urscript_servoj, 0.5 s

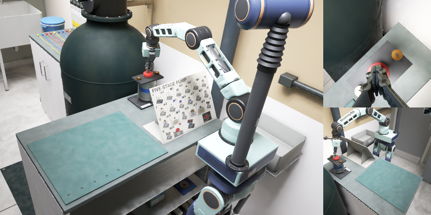R joints 2 53 -4 56 -5 56 28, 750 -81 217, 26 -14 -96, -49 -87 0, 0. Torso joints 447. Base. Camera -464 911 974, 61 -57 -55, -64 -76 8
servoj([0.0327, 0.9236, -0.0681, 0.9701, -0.0837, 0.9796, 0.4843])
rq_move(255)
set_torso([0.447])
set_base([0.000, 0.000, 0.0000])

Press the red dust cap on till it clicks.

servoj([0.0332, 0.9587, -0.0683, 0.9626, -0.0827, 0.9619, 0.4865])
set_torso([0.446])
set_base([0.000, 0.000, 0.0001])
